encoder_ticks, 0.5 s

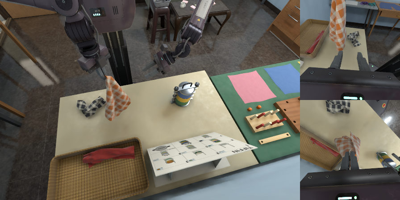R joints 121 30 -107 121 -71 18 -41, 402 -62 365, 8 8 -99, -67 74 0, 3. L joints 96 85 -124 126 -26 31 45, 352 137 281, 3 -87 -50, -100 -4 0, 40. Torso joints 846. Base. Camera 838 35 844, -49 13 -86, 24 97 1
3427,2393,830,3423,1241,2249,1578,3,3141,3020,632,3478,1747,2397,2560,40,846,0,0,2048

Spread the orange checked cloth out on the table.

3494,2408,833,3429,1243,2303,1578,0,3140,3019,632,3478,1748,2397,2559,40,847,0,0,2048
